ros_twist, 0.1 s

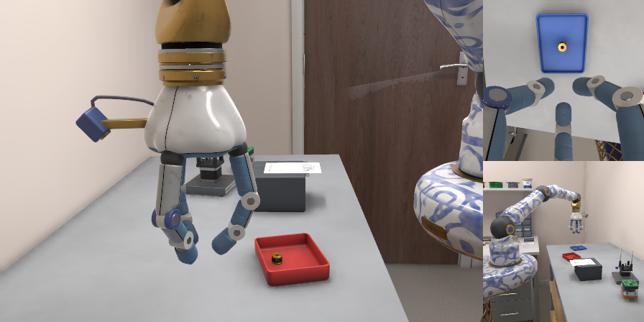R 648 219 144, 3 2 -100, -65 -76 -4, 23, tips 0 -20 147, 17 10 147, -17 10 147. Base. Camera 699 593 322, -24 -94 -26, -97 26 -4

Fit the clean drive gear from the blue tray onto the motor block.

twist: {linear: {x: 0.048, y: 0.039, z: -0.145}, angular: {x: 0.04, y: 0.01, z: -1.02}}
gripper: {position: 0.023}
thumb: {thumb_x: 0.000, thumb_y: 0.000, thumb_z: 0.000}
index: {index_x: 0.000, index_y: 0.000, index_z: 0.000}
middle: {middle_x: 0.000, middle_y: 0.000, middle_z: 0.000}
cmd_vel: {linear: {x: 0.000, y: 0.000}, angular: {z: 0.00}}
